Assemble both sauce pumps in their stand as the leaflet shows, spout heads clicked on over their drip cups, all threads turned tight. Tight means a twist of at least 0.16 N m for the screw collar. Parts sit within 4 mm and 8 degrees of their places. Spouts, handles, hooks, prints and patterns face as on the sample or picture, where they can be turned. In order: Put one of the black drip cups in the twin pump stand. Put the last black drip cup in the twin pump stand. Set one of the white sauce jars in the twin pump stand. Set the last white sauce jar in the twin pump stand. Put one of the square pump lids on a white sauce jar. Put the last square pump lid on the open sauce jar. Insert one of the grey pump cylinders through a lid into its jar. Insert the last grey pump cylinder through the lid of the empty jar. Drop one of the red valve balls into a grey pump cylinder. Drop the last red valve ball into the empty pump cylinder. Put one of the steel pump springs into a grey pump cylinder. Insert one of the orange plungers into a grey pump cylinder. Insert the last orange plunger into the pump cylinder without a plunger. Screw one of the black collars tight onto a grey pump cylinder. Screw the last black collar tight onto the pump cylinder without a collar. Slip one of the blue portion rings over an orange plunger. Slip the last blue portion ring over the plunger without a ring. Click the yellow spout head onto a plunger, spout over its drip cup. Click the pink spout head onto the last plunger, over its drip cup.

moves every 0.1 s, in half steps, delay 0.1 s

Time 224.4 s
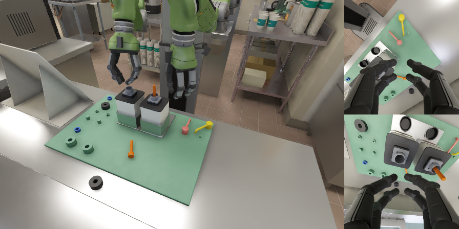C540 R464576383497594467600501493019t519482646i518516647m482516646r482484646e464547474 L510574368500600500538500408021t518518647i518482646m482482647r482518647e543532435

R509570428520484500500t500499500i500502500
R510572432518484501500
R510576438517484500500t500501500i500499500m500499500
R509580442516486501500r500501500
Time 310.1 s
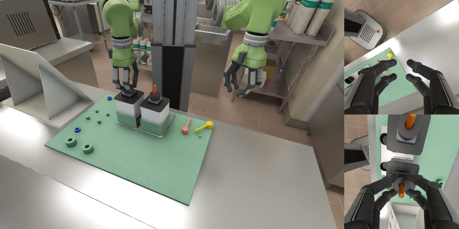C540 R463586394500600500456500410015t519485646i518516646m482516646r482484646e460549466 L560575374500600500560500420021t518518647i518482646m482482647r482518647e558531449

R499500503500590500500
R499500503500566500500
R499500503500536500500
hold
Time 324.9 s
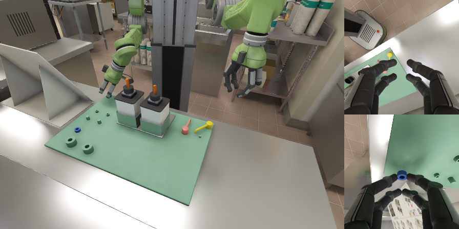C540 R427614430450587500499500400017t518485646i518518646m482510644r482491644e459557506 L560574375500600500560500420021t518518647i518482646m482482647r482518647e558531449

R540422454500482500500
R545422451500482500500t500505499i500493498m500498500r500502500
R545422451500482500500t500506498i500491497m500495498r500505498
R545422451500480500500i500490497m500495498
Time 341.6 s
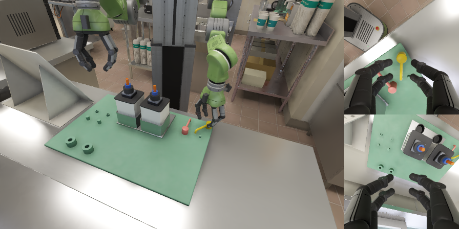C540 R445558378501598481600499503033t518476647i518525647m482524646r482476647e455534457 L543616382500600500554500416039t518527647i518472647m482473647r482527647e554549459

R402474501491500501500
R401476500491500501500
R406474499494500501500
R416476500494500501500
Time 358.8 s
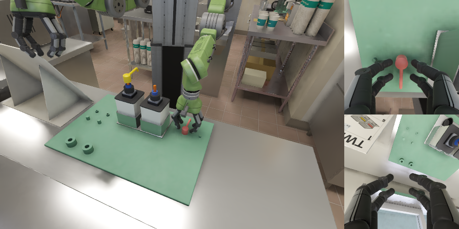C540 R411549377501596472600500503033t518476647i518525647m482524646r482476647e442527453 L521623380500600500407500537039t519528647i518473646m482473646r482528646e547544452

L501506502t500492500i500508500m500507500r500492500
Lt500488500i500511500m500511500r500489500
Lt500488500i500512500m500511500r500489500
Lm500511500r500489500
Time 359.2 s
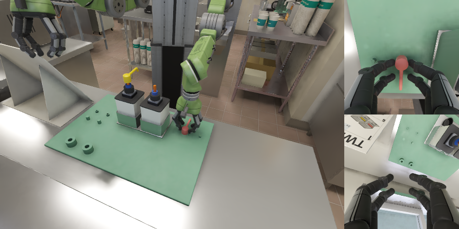C540 R411549377501596472600500503033t518476647i518525647m482524646r482476647e442527453 L521624380500600500407500537023t519519647i518479647m482482646r482518646e547544451

Lt500495498i500508497m500504498r500495498
Lt500490494i500518492m500510494r500489494
Lt500484492i500525488m500515491r500484491
Li500523489m500513493r500487493
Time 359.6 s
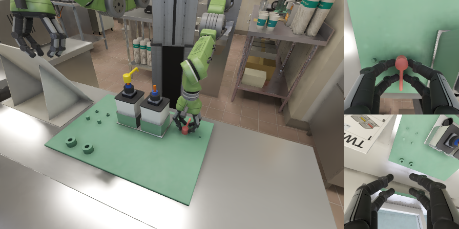C540 R411549377501596472600500503033t518476647i518525647m482524646r482476647e442527453 L521624380500600500407500538021t519518646i518481646m482490643r482510643e547544451

Li500522490m500511495r500489495
Lm500510496r500490496
hold
L502496503
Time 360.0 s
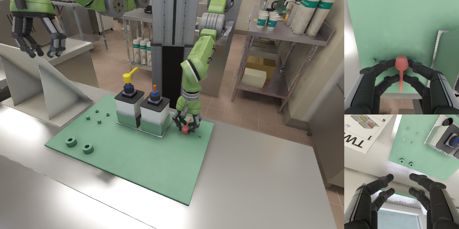C540 R411549377501596472600500503033t518476647i518525647m482524646r482476647e442527453 L521624380500600500407500537021t519518646i518481646m482490643r482510643e547544451

L502482503
L502462503
L502436503
L501414502
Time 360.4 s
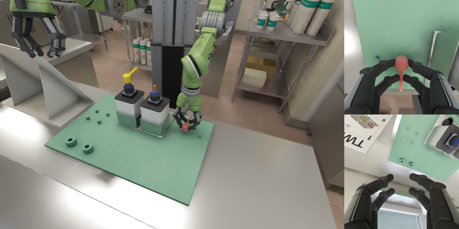C540 R411549377501596472600500503033t518476647i518525647m482524646r482476647e442527453 L521619380499600500407500537021t519518646i518481646m482490643r482510643e547543452

L498402501
L494398501
L478400506
L461406512500500500500
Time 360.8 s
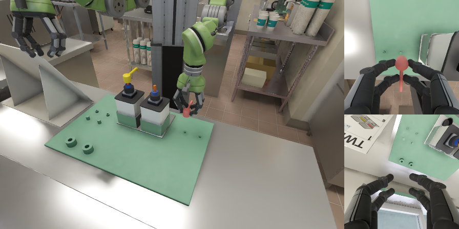C540 R411549377501596472600500503033t518476647i518525647m482524646r482476647e442527453 L519596381499600499407500537021t519518646i518481646m482490643r482510643e547535454

L444412516498500501500
L438416517
L434420519499500503500
L432426519498500504500
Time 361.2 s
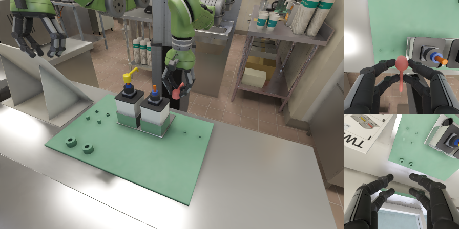C540 R411549377501596472600500503033t518476647i518525647m482524646r482476647e442527453 L508580383499600498407500537021t519518646i518481646m482490643r482510643e544530453

L430444520
L434464519499500503500
L452490513499500503500t500483493m500509497
L470508509
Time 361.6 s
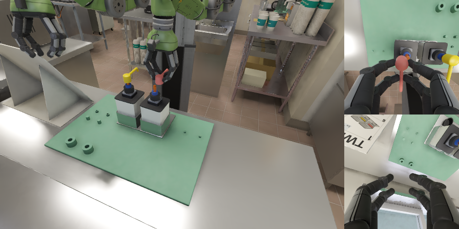C540 R411549377501596472600500503033t518476647i518525647m482524646r482476647e442527453 L493570387497600496407499537021t519518646i518481646m482490643r482510643e537525452

L490510506
L500504504
L504500502
hold
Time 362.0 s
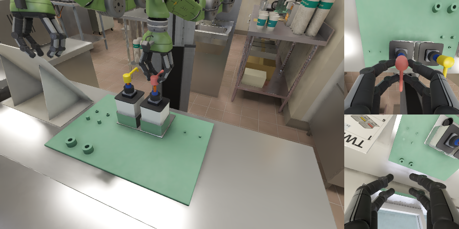C540 R411549377501596472600500503033t518476647i518525647m482524646r482476647e442527453 L491571387497600496407498537021t519518646i518481646m482490644r482510643e536526452

hold
L501504502
L503508501501500502500
L504510502
L504510502503500501500
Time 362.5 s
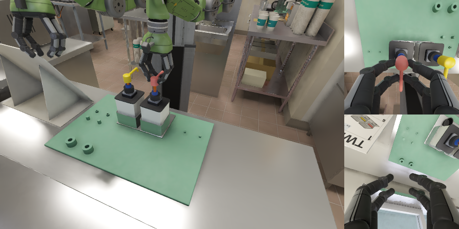C540 R411549377501596472600500503033t518476647i518525647m482524646r482476647e442527453 L491572387496600497407498537021t519518646i518481646m482490644r482510643e536526452

L502508503
L499506503502500499500
L499510503503500498500
L501510502505502497500
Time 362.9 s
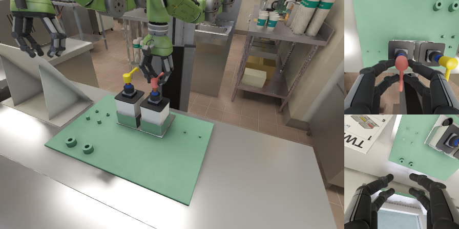C540 R411549377501596472600500503033t518476647i518525647m482524646r482476647e442527453 L491574387496600498407497537021t519518646i518481646m482490644r482510643e536527451

L503512501508502498500
L503514501508500498500i500523490r500491496
hold
hold
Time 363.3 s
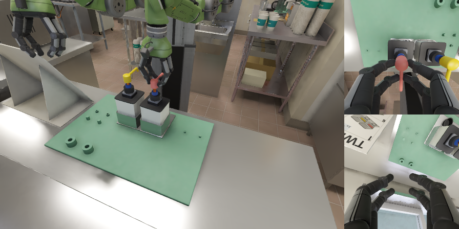C540 R411549377501596472600500503033t518476647i518525647m482524646r482476647e442527453 L491575387498600502407497538021t519518646i518481645m482490644r482510643e535525449

hold
L503514505t500483493i500524491m500510496r500490496
L503516505503500498500
L504516502
L504518502505500497500
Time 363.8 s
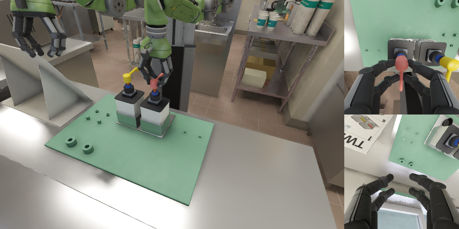C540 R411549377501596472600500503033t518476647i518525647m482524646r482476647e442527453 L491575387498600502407497538021t519518646i518481645m482490643r482510643e534525448

hold
hold
L505520504506500499500t499481491i500527488m500513494r500487494
L505522504t499480490i500528487m500514493r500486493
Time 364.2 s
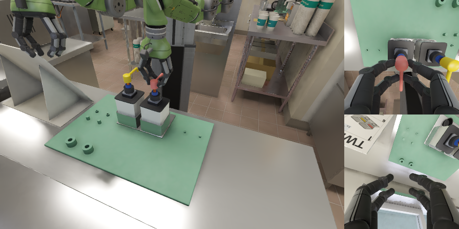C540 R411549377501596472600500503033t518476647i518525647m482524646r482476647e442527453 L491575387498600503407497537021t519518646i518481645m482490643r482509643e534525448

L503524505508500498500t500481492i500528488m500517491r500483491
L503524505
hold
hold
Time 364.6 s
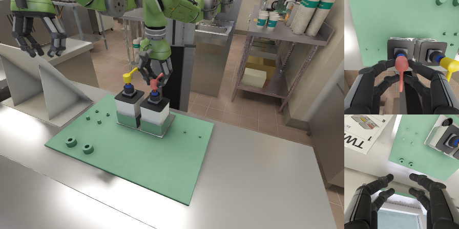C540 R411549377501596472600500503033t518476647i518525647m482524646r482476647e442527453 L490576387498600505407497537020t519518645i518481644m482490643r482509643e534525447

L505526504t500478491i500530487m500520490r500481490
L505528504t500478490i500531486m500521489r500480489
L505530504
L506532506505500497500
hold
L503524505
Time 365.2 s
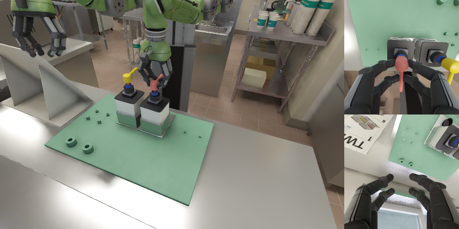C540 R411549377501596472600500503033t518476647i518525647m482524646r482476647e442527453 L490577387499600505407497537020t519517645i518481644m482491643r482509643e534525447

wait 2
L502510503
L501498502
L500496504
hold
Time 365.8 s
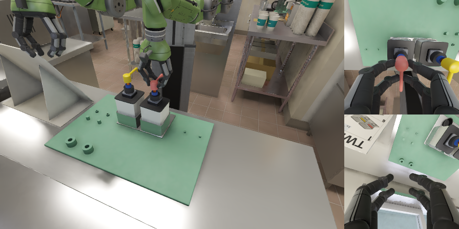C540 R411549377501596472600500503033t518476647i518525647m482524646r482476647e442527453 L490576387500600506407497537020t519518645i518481645m482490643r482509643e533524446

L502498508
hold
R503498505
hold
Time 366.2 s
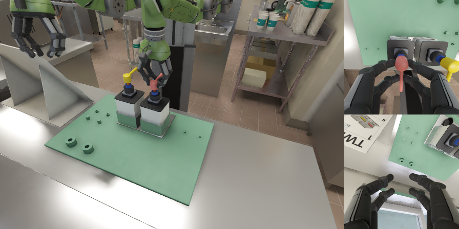C540 R411549377501596472600500503033t518476647i518525647m482524646r482476647e442527453 L490576387500600506407497537020t519518645i518481645m482490643r482509643e533524447

Lt500479491m500520489
L501502502t500490497i500516495m500510496r500490496
L501504502t500501500i500500501m500500501r500500501
Li500499500m500499500r500501500
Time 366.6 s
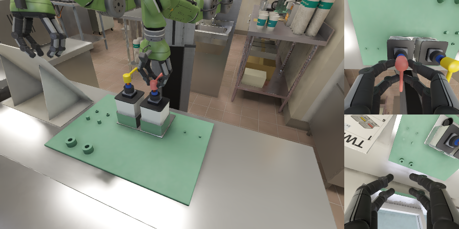C540 R411549377501596472600500503033t518476647i518525647m482524646r482476647e442527453 L490576387500600507407497537021t519518646i518481645m482490643r482509643e533524447

L504500502t500501500i500499500m500499500r500501500
Lt500502499i500499499m500498499r500502499
Lt500503500i500497500m500497500r500503500
Lt500507500i500493500m500488501r500513501
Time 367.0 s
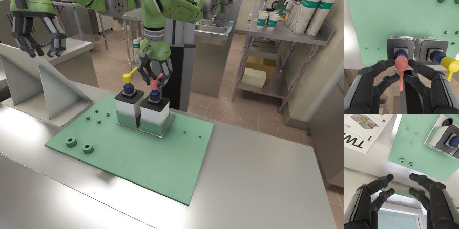C540 R411549377501596472600500503033t518476647i518525647m482524646r482476647e442527453 L490576387500600507407497537026t519521645i518479645m482488643r482512643e533524446

Lt500506501i500493501m500488502r500513502
L502496503i500496501m500489502r500511502
Li500499501m500494502r500506502
hold
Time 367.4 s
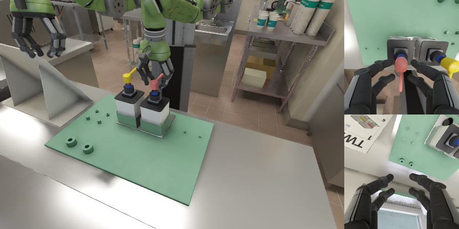C540 R411549377501596472600500503033t518476647i518525647m482524646r482476647e442527453 L490576387500600507407497537039t519527646i518472646m482476645r482524645e533524447

Lm500498501r500502501
L503496501t500504500i500497500m500495500r500505500
L506480501500498500500t500506500i500494500m500493500r500507500
L515464498500492500500i500495500
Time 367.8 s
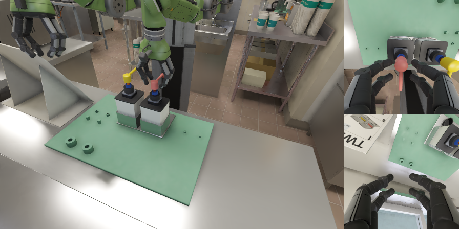C540 R411549377501596472600500503033t518476647i518525647m482524646r482476647e442527453 L490575387500600507407497537042t519529646i518471646m482472646r482528646e533524446

L546464491497472499500
L577476483497450499500
L600494479497436499500
L609510475496430498500
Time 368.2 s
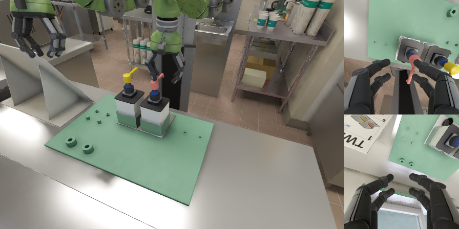C540 R411549377501596472600499503033t518476647i518525647m482524646r482476647e442527453 L504569383498600505400498506049t519533646i518468646m482467646r482533646e540523448

L611516474495428496500
L606516474497430495500
L599514477498434497500
L586514480498442497500
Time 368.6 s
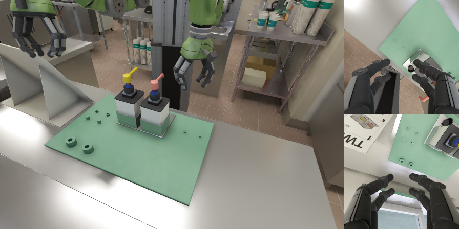C540 R411549377501596472600500503033t518476647i518525647m482524646r482476647e442527453 L527573377498600502410499455049t519533646i518467646m482467646r482533646e548528449

L564510486498458497500
L541506491498474497500
L520502497
hold
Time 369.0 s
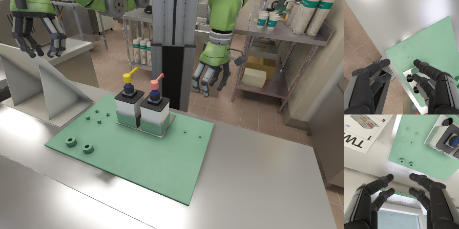C540 R411549377501596472600500503033t518476647i518525647m482524646r482476647e442527453 L536574375500600500422500437049t519533646i518467646m482467646r482533646e551530448

hold
L499498503
L499498503500500500500
hold
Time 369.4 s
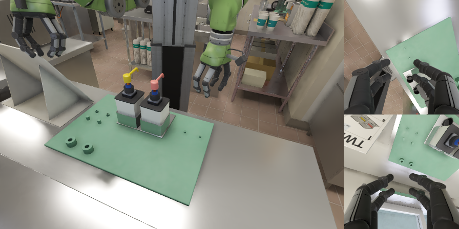C540 R411549377501596472600500503033t518476647i518525647m482524646r482476647e442527453 L536574375500600500422500437049t519533646i518467646m482467646r482533646e551530448

hold
hold
hold
hold
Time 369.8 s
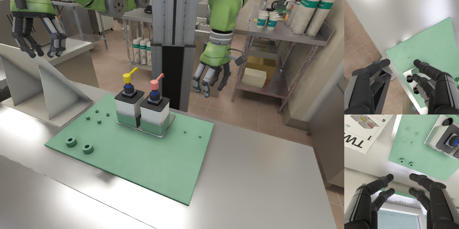C540 R411549377501596472600500503033t518476647i518525647m482524646r482476647e442527453 L536574375500600500422500437049t519533646i518467646m482467646r482533646e551530448

hold
hold
hold
hold
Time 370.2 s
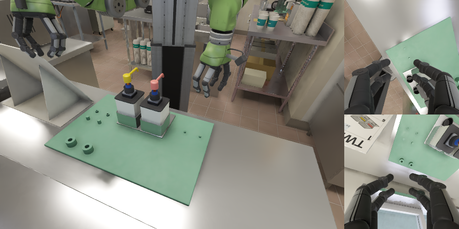C540 R411549377501596472600500503033t518476647i518525647m482524646r482476647e442527453 L536574375500600500422500437049t519533646i518467646m482467646r482533646e551530448

done
